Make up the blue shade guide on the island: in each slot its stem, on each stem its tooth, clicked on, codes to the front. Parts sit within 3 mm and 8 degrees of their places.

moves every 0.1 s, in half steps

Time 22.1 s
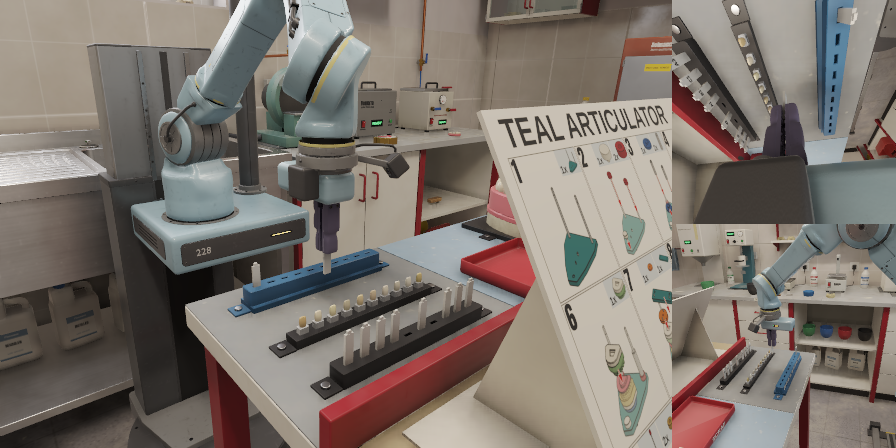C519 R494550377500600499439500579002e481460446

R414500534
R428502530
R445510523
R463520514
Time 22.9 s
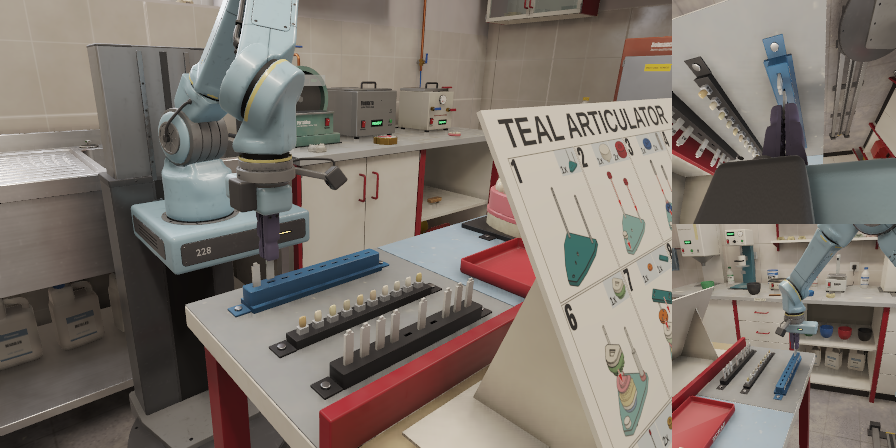C519 R478556383499600500439500579002e474454447

hold
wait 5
R502502501
R502506501
R500508500
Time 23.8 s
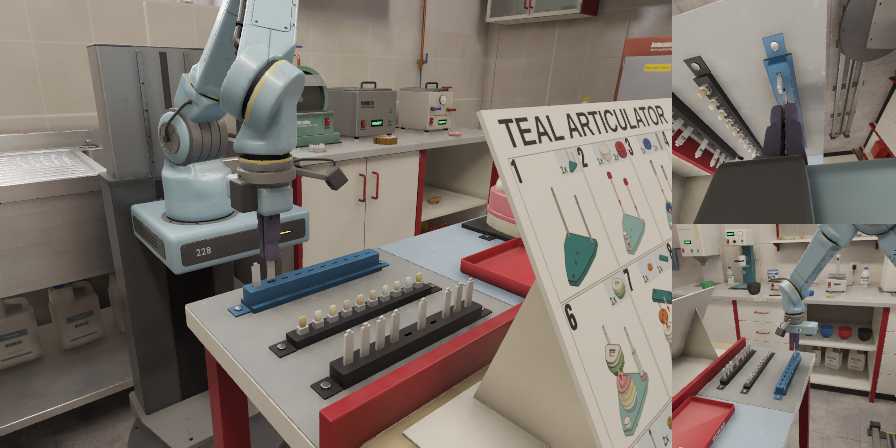C519 R478557383500600500439500579002e474454447

R498510499
R500510500
R500512500
R499518502
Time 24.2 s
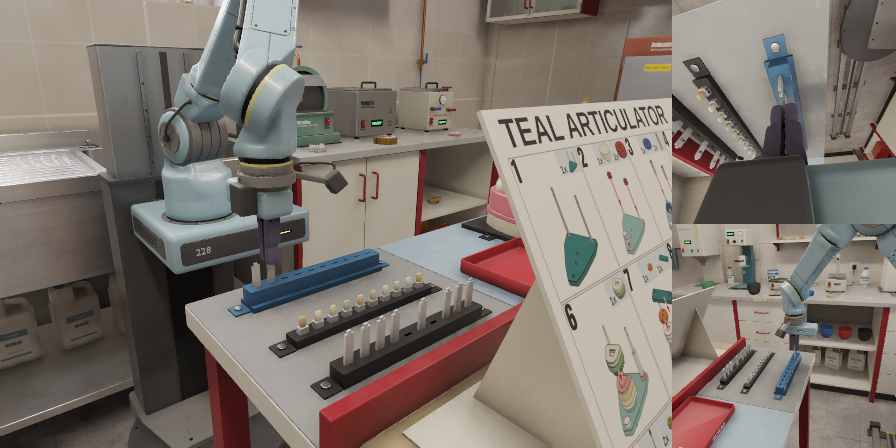C519 R478557383500600499439500579002e474454446

R499518502
R499512502
R499510502
R499510502
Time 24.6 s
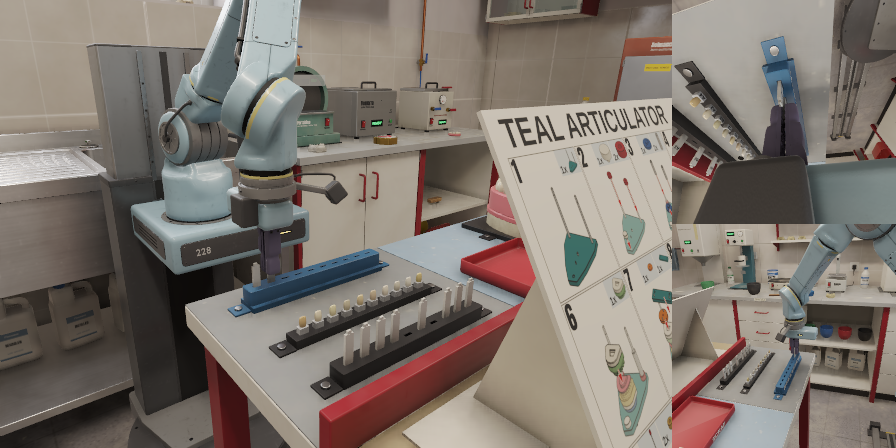C519 R478561383500600499439500579002e475456445

R499508502
hold
hold
R499502502502500501510
R499502502502500501508
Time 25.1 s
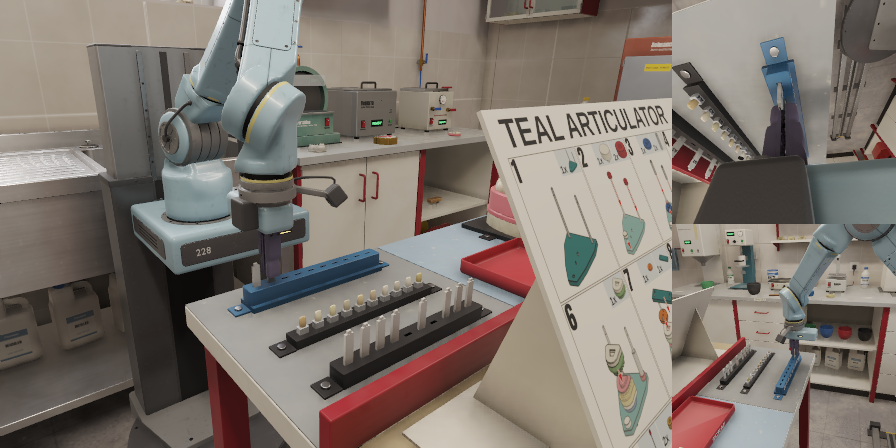C519 R478562383500600500439500579002e475456444

hold
hold
hold
hold
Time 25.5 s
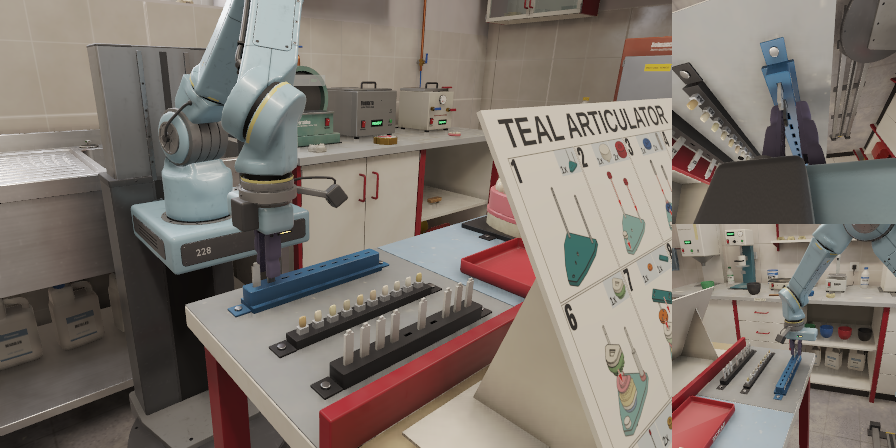C519 R478562383500600500439500579013e475456444

hold
hold
R500486500
R502470496
R504460493
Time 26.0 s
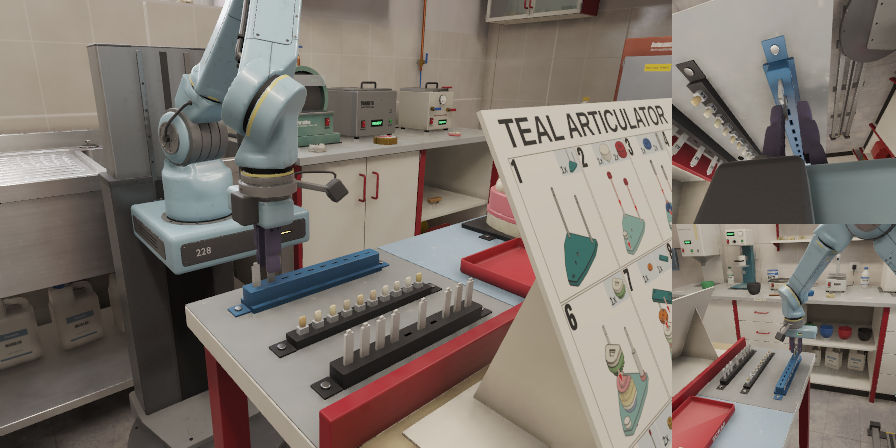C519 R478559383499600500439500579014e475455445

R509460487
R525474470
R540488451
R551500434
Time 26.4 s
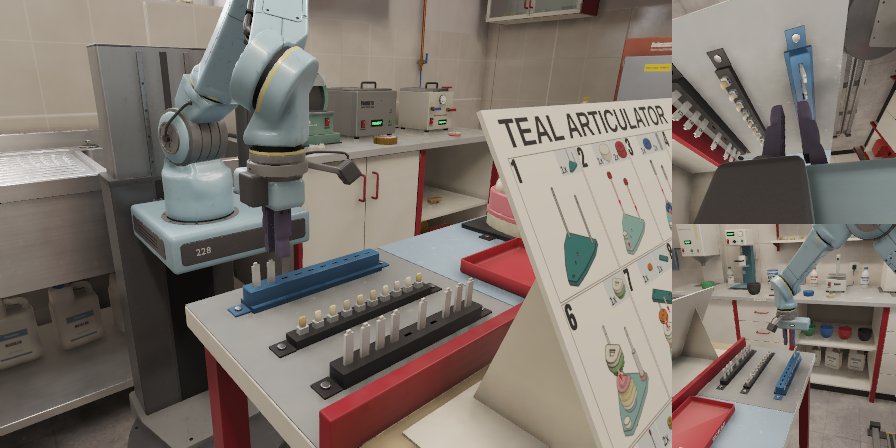C519 R483553377499600500439499579014e476457444

R558500424
R560500421
R561502419
R558502424
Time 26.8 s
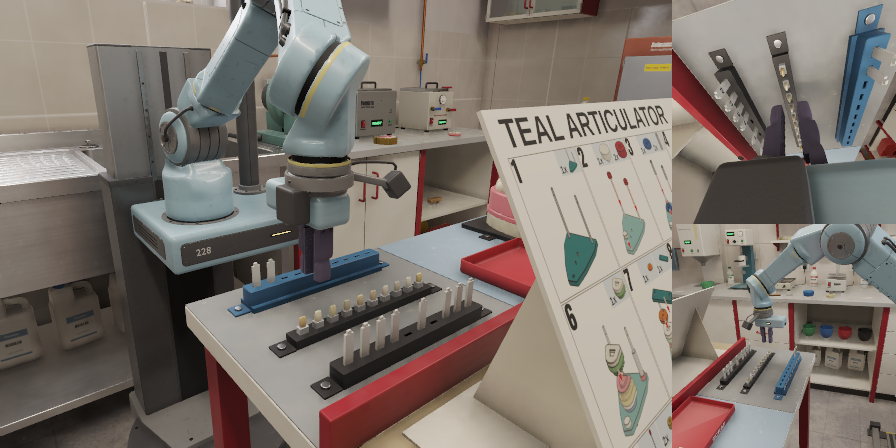C519 R496553360499600500439499579014e481470433

R554502431
R542504446
R530510460
R517516477
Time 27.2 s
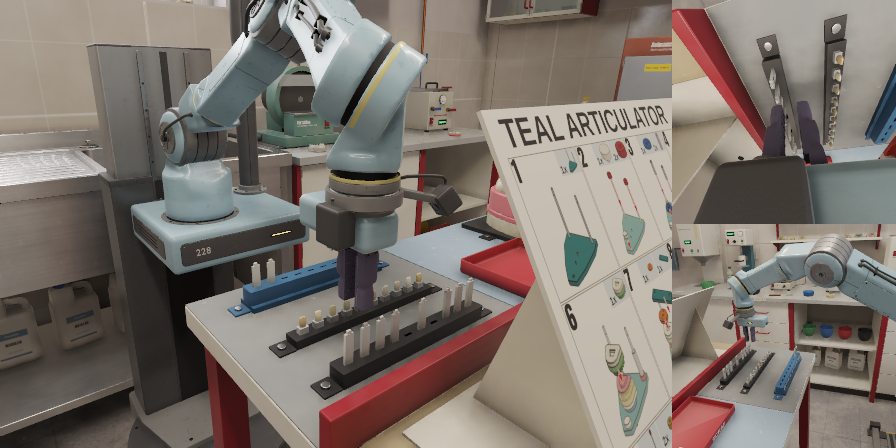C519 R505554347499600500439499579014e483483423

R507520490
R502514496
hold
R500500500
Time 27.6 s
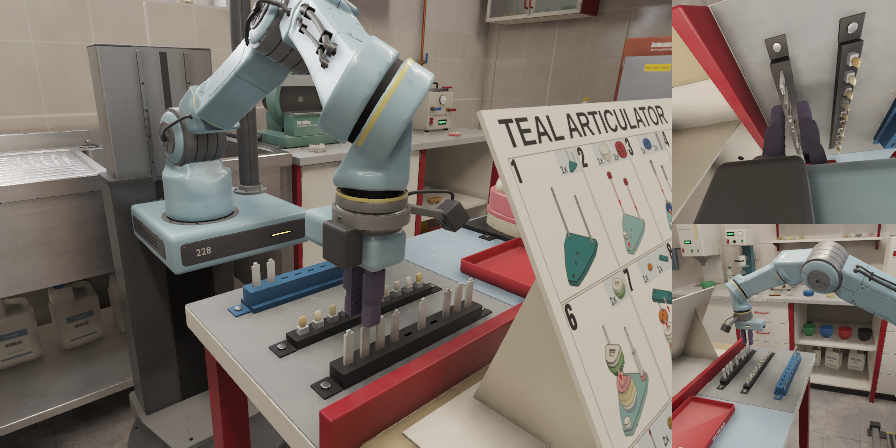C519 R506557346499600500439499579014e484485422

hold
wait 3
R500510500
R500520500
R499526502
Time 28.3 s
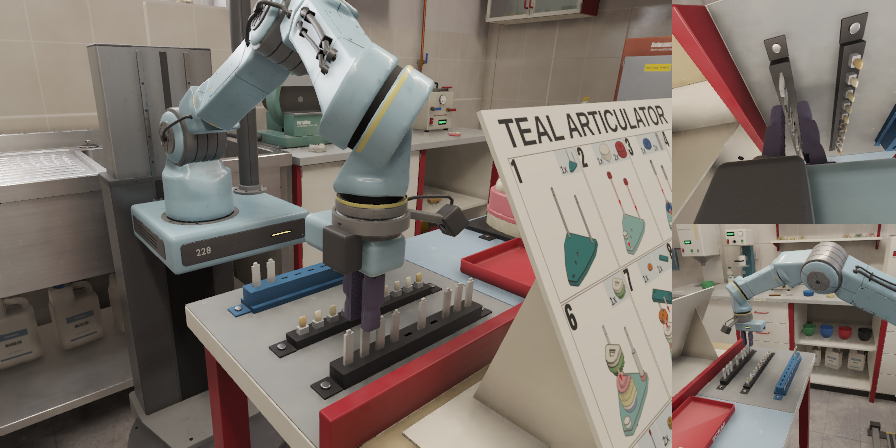C519 R506559346499600500439499579014e484486421

R499524502
R499518502
R499512502
hold
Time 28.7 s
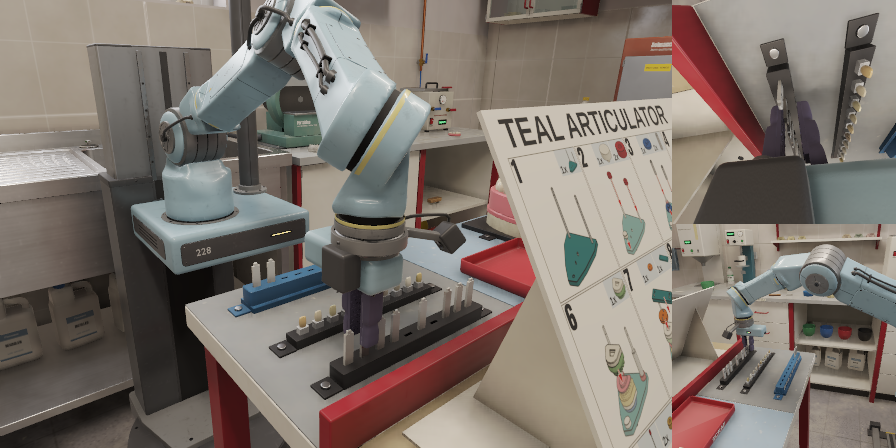C519 R506563346499600500439500579014e485487421

R499502502
R499502502500500500486
hold
hold
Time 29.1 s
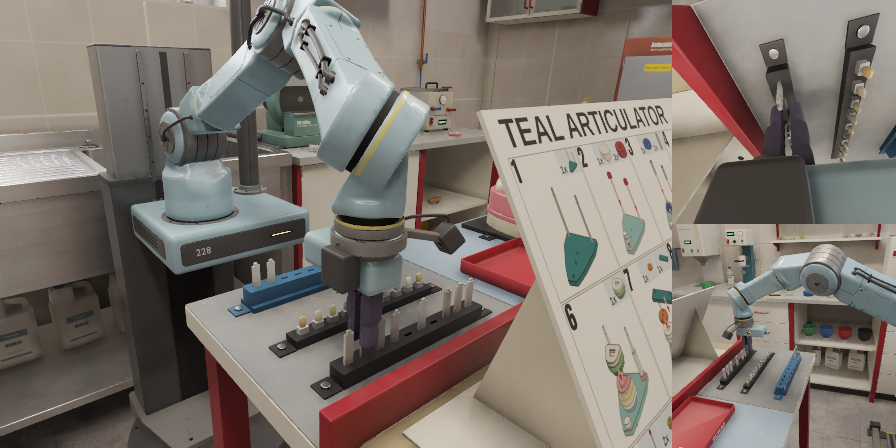C519 R506563347499600500439500579007e485487421

hold
hold
hold
R499480502
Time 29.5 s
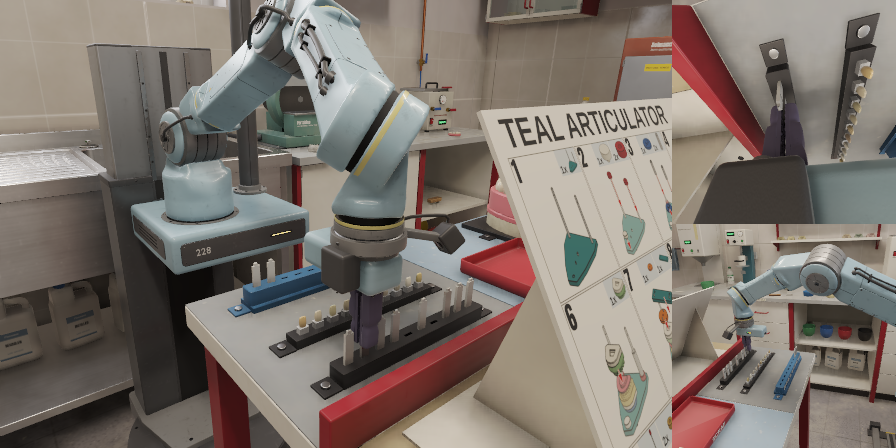C519 R506563347500600500439500579002e485487421

R499460502
R494444508
R489448517
R480462533
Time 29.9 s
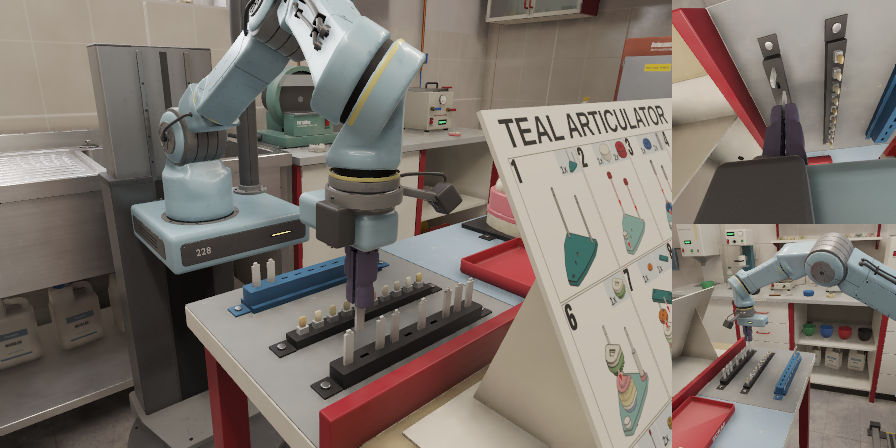C519 R504552349499600500439500579002e483481424

R470478552
R458492571
R449496584e491430568
R445498591
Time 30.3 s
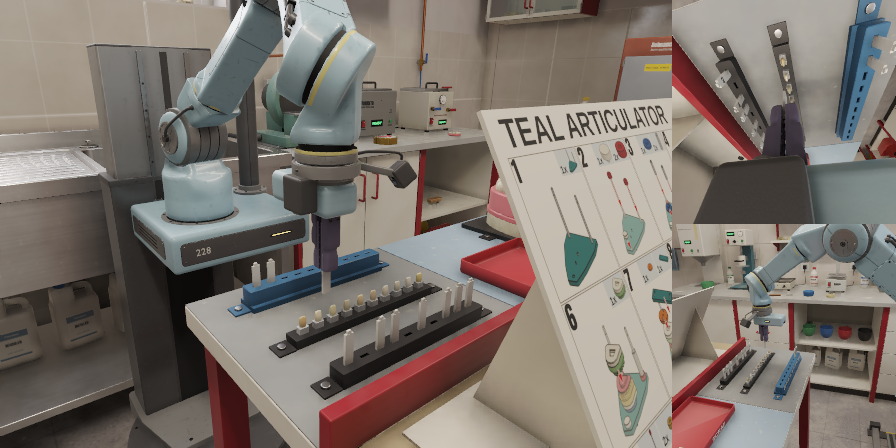C519 R495550365500600500439500579002e481466436

R446500589
R449500584
R454500575
R466508556
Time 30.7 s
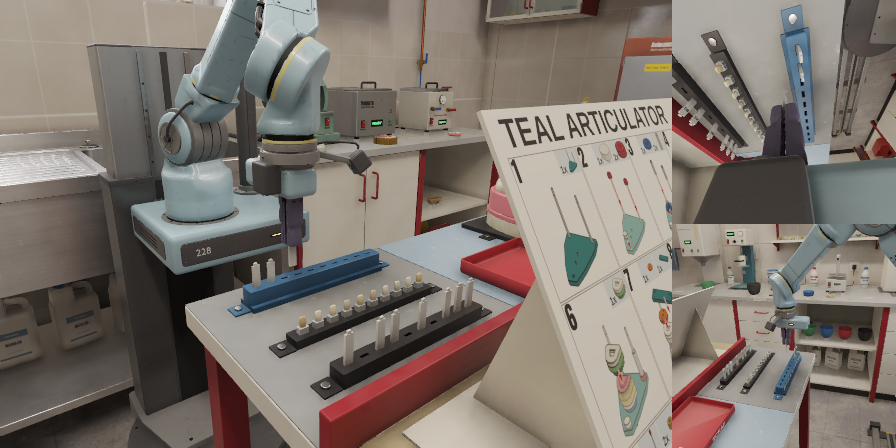C519 R484551383500600500439500579002e476454449

R478518538
R487526520
R495526509
R500516500
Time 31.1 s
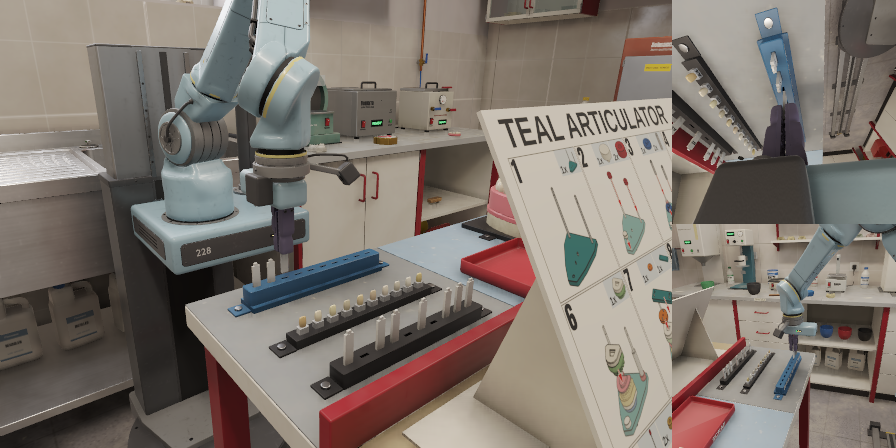C519 R482555387499600500439500579002e475453450

hold
hold
R500500500
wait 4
R500502500
R500506500
R500510500
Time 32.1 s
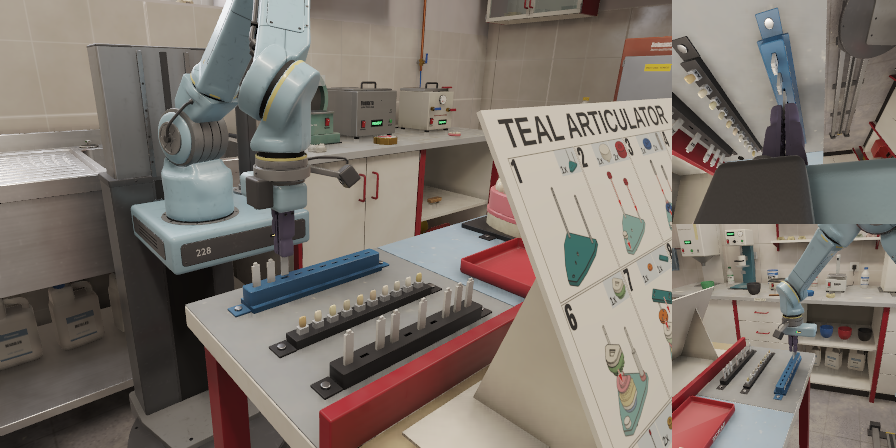C519 R482556386499600500439500579002e475453449

R500510500
R500510500
R499512502
R499518502
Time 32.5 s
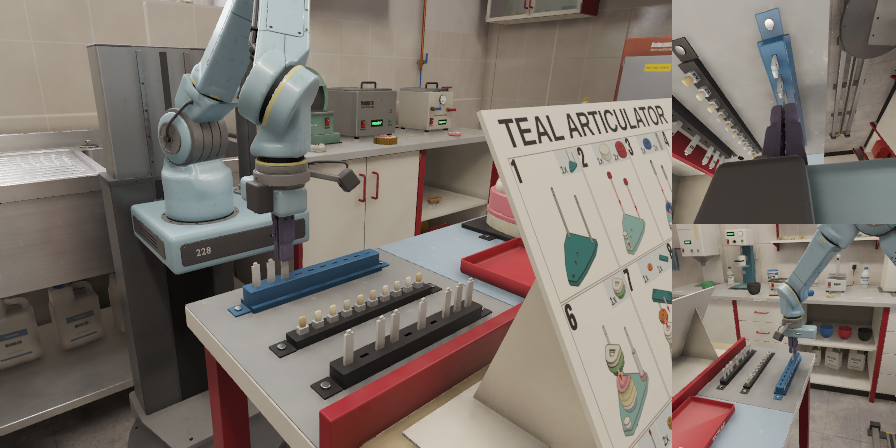C519 R482558386500600500439500579002e476454449

R499516502
R499512502
R499512502
R499510502
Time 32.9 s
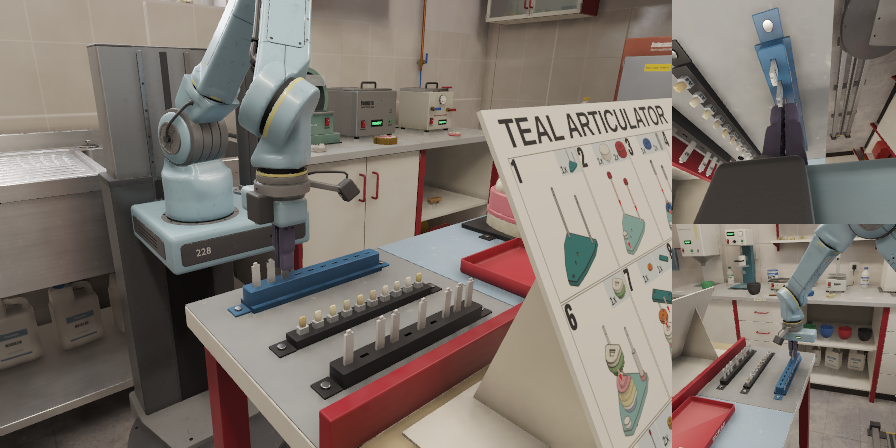C519 R482561386500600500439500579002e477455447

R499506502
R499504502
hold
hold
R500500500500500500500
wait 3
R500500500500500500510
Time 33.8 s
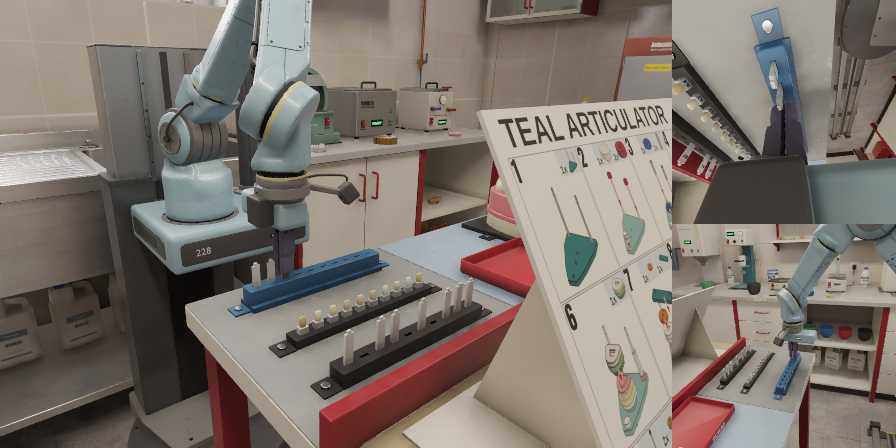C519 R482562386500600500439500579002e477456447

R500500500500500500508
hold
hold
hold
hold
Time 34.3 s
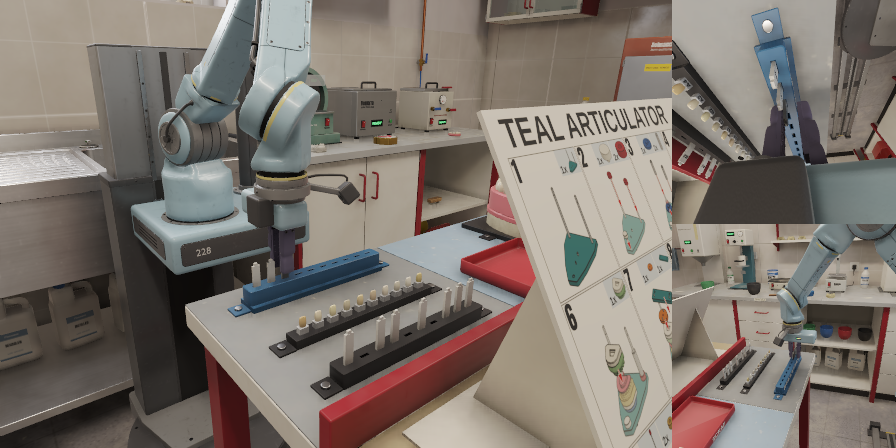C519 R482562386500600500439500579014e477456447

R500486500
R501472498
R506462497
R514462494
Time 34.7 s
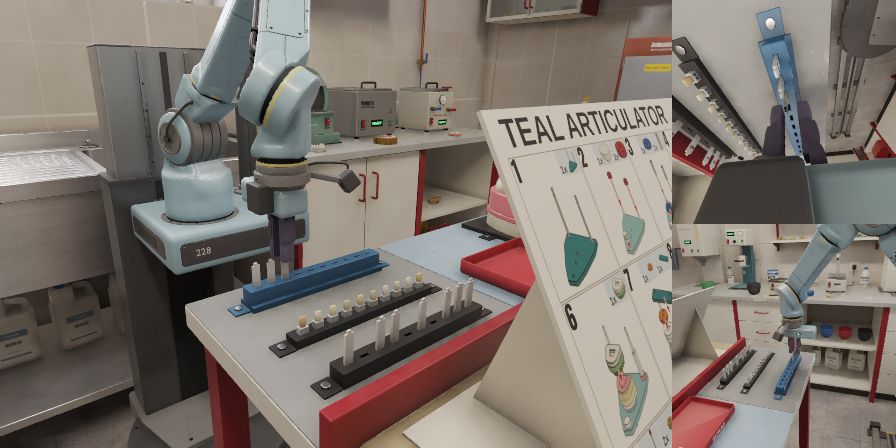C519 R483557386500600500439500579014e476454449

R536474487
R557488483
R579498474
R588500470
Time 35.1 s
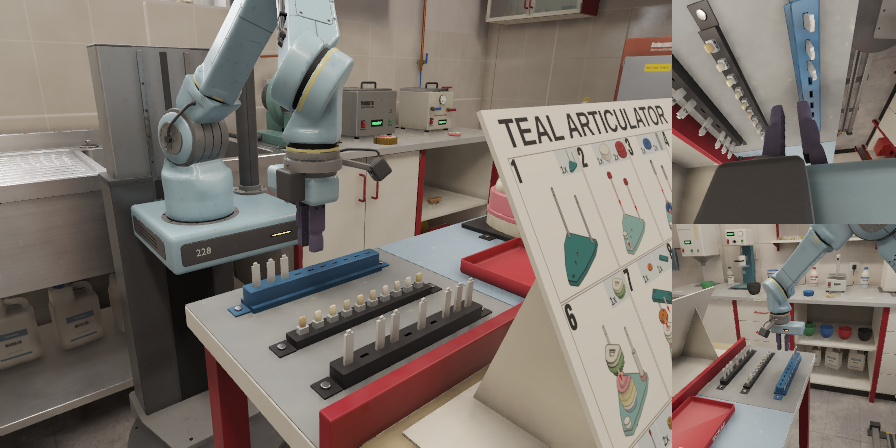C519 R492553383500600500439500579014e480457449

R593502470
R596502469500500500500
R596500469
R593500470
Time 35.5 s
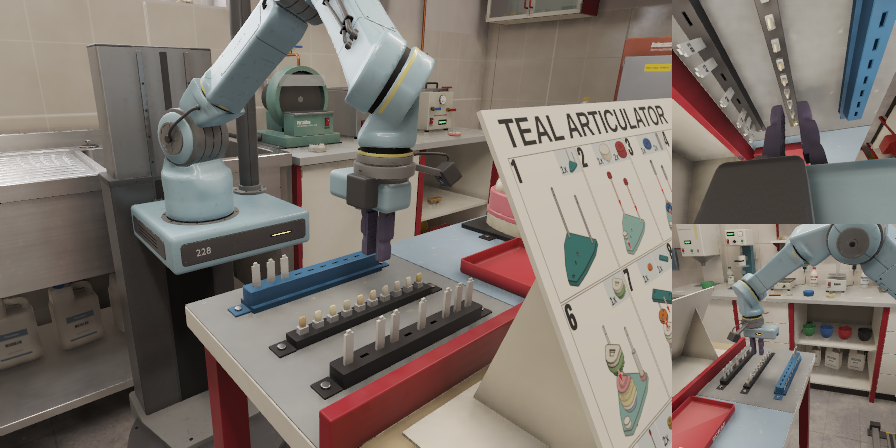C519 R515553375499600500439500579014e490468445

R587502472
R579502474
R561506478
R544510485
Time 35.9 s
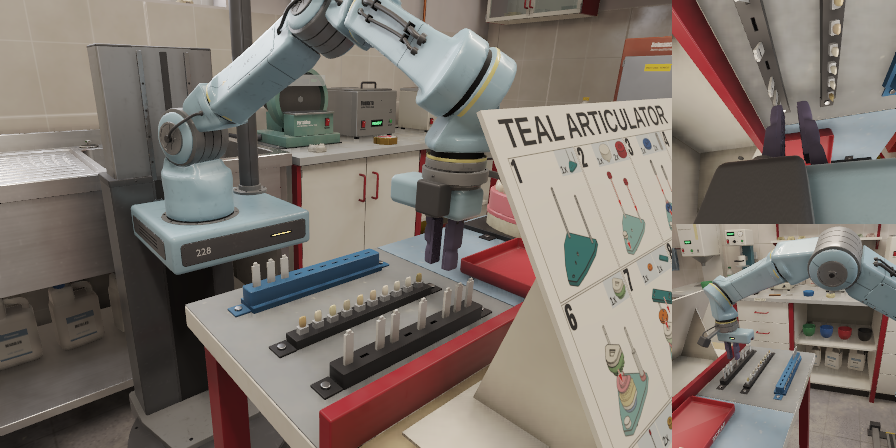C519 R532553370499600500439500579014e496480439

R525516491
R511520497
hold
R500504500
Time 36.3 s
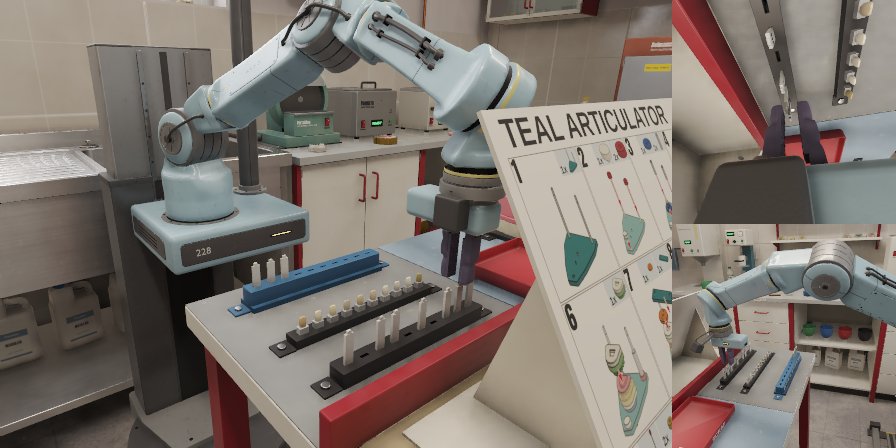C519 R536557368499600500439500579014e497485438

hold
hold
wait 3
R500510500
R500520500
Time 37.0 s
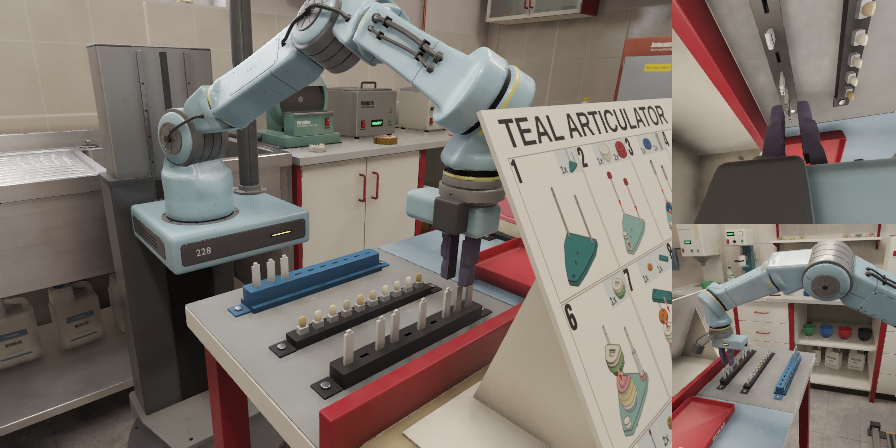C519 R536558368500600500439500579014e498485438

R497526501
R497524501
R499518502
R498512504
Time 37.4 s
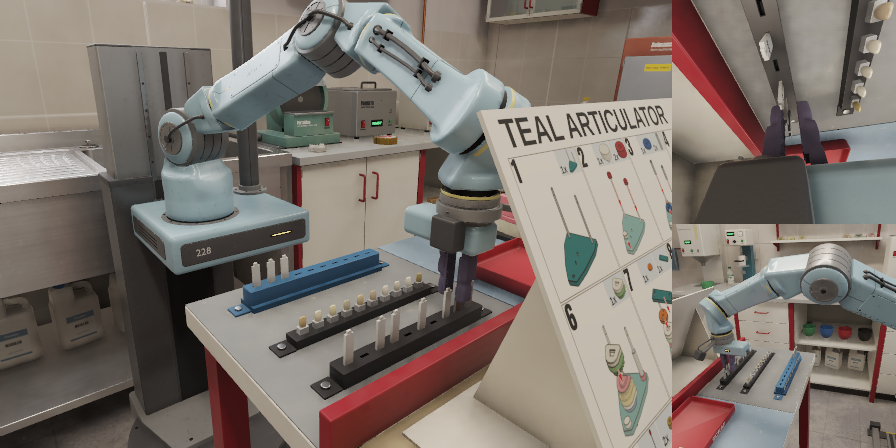C519 R535563369499600500439500579014e498486437

R498506504
hold
hold
R499502502502500501486
hold
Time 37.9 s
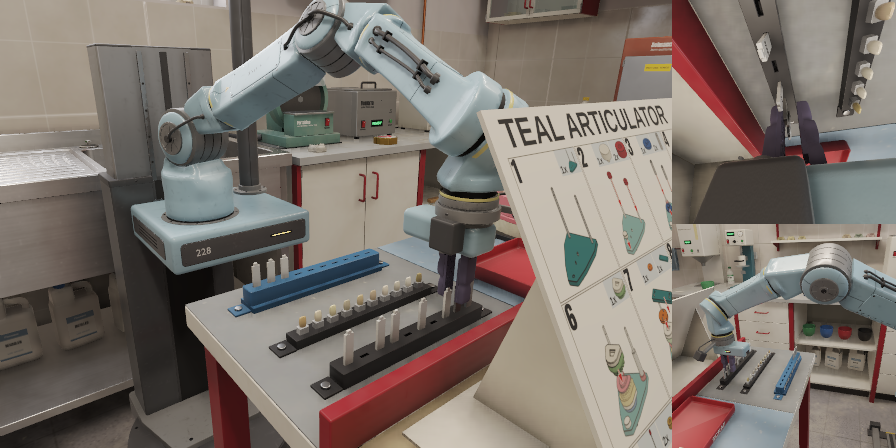C519 R535563369500600500439500579011e498486437

hold
hold
hold
hold
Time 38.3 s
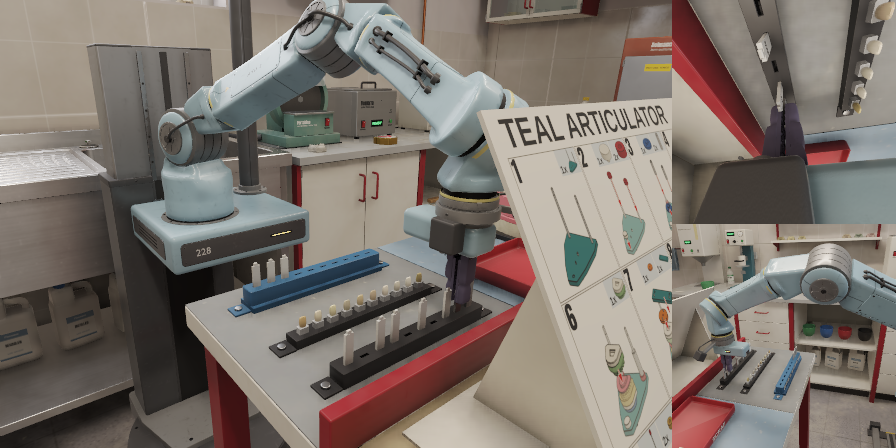C519 R535563369500600500439500579002e498487437

R499482502
R499462502
R494446503
R486448506
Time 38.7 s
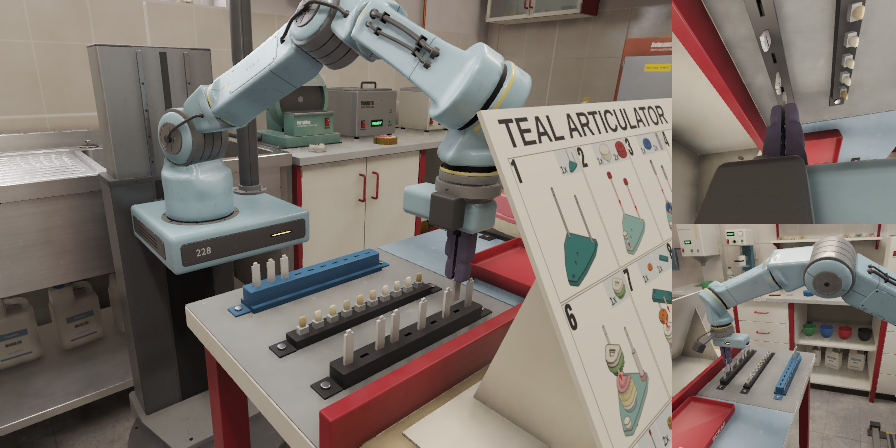C519 R534555369499600500439500579002e497483438

R471460512
R451476519
R430490529
R416496535
